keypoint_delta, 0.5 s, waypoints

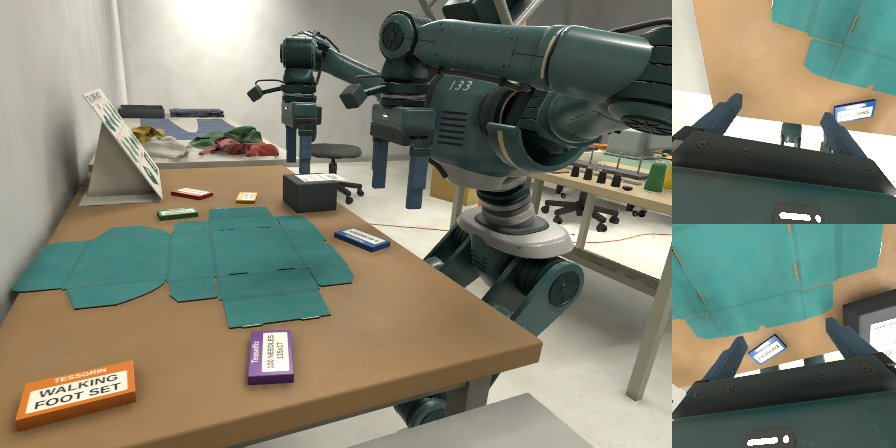R -73 163 890, 0 100 0, -31 0 95, 110. L 94 151 630, 0 100 0, -31 0 95, 110. Base. Camera 319, 1 31 95, 100 -4 0

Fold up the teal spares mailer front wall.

R500533500 L500533500 B500500500
